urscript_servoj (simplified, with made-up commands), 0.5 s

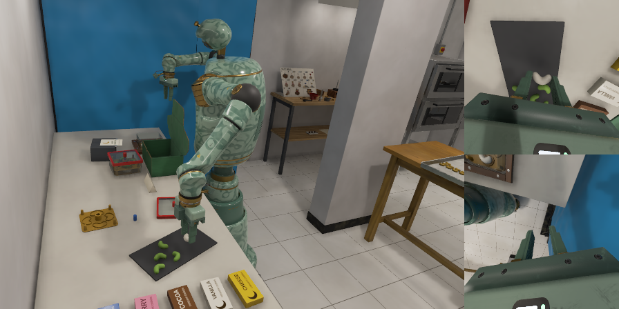R joints 112 69 -108 115 -118 101 -48, 421 -339 220, 1 0 -100, 88 -48 1, 31. L joints 75 131 -122 97 115 -48 13, -5 653 61, -1 1 -100, -71 71 1, 38. Torso joints 347. Base. Camera -212 1455 715, 11 -91 -40, -98 -16 10
right: servoj([1.9536, 1.1997, -1.8871, 2.0052, -2.0594, 1.7653, -0.8294])
right: rq_move(183)
left: servoj([1.3026, 2.2948, -2.1330, 1.6893, 2.0118, -0.8294, 0.2233])
left: rq_move(168)
set_torso([0.347])
set_base([0.000, 0.000, 0.0000])

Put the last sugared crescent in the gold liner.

right: servoj([1.9527, 1.2003, -1.8872, 2.0053, -2.0591, 1.7641, -0.8293])
left: servoj([1.1803, 2.2309, -1.8844, 1.9440, 1.8619, -0.9326, 0.3180])
left: rq_move(171)
set_base([0.000, 0.000, -0.0004])
